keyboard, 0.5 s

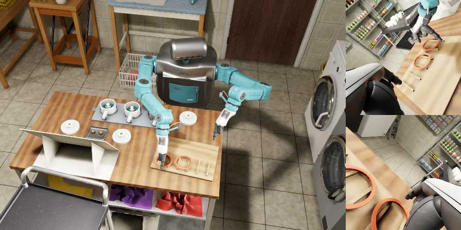R -20 1372 1019, 0 100 0, -15 0 -99, 72, tips 15 -12 123, 15 106 124, 6 44 74. L 271 1266 1117, 0 100 0, 56 0 83, 71, tips 15 12 123, 15 -104 124, 6 -44 74. Base. Camera 1418, 2 72 70, 100 -2 0

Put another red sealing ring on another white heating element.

R> d1 f15 s2 x1
